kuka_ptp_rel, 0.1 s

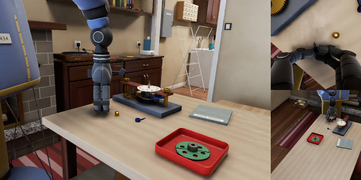R joints 126 27 -133 127 -53 12 -106, 610 -129 6, 1 1 -100, 29 -96 0, 6, tips 0 -17 158, 15 14 161, -15 9 159. Torso joints 512. Camera 845 -823 278, -15 95 -26, 98 17 4

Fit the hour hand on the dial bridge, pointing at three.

GRIP(0.0)
SET_index({index_x 0.0, index_y -1.0, index_z -0.2})
